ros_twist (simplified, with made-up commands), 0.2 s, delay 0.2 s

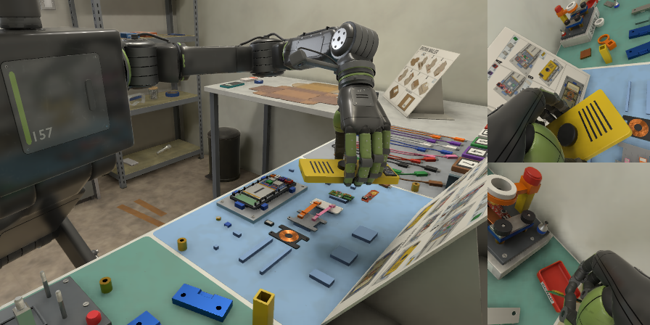R 560 -456 105, -4 3 -100, 100 7 -4, 0, tips 18 41 103, 19 54 109, 7 45 64, -10 43 56, -22 42 51. L 525 229 145, -2 -1 -100, -53 85 0, 67, tips 14 -7 124, 21 -90 125, 4 -90 125, -12 -91 121, -27 -85 109. Base. Camera 662 -324 388, -48 78 -40, 85 53 1

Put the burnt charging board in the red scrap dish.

right_twist: {linear: {x: 0.082, y: -0.013, z: -0.126}, angular: {x: 0.00, y: 0.00, z: 0.00}}
right_gripper: {position: 0.000}
right_thumb: {thumb_x: 0.000, thumb_y: 0.000, thumb_z: 0.000}
right_index: {index_x: 0.004, index_y: -0.008, index_z: -0.005}
right_middle: {middle_x: 0.000, middle_y: 0.000, middle_z: 0.000}
right_ring: {ring_x: 0.000, ring_y: 0.000, ring_z: 0.000}
right_little: {little_x: 0.000, little_y: 0.000, little_z: 0.000}
left_twist: {linear: {x: 0.001, y: 0.002, z: -0.001}, angular: {x: 0.00, y: 0.00, z: 0.00}}
left_gripper: {position: 0.052}
left_thumb: {thumb_x: 0.000, thumb_y: 0.000, thumb_z: 0.000}
left_index: {index_x: 0.000, index_y: 0.000, index_z: 0.000}
left_middle: {middle_x: 0.000, middle_y: 0.000, middle_z: 0.000}
left_ring: {ring_x: 0.000, ring_y: 0.000, ring_z: 0.000}
left_little: {little_x: 0.000, little_y: 0.000, little_z: 0.000}
cmd_vel: {linear: {x: 0.000, y: 0.000}, angular: {z: 0.00}}
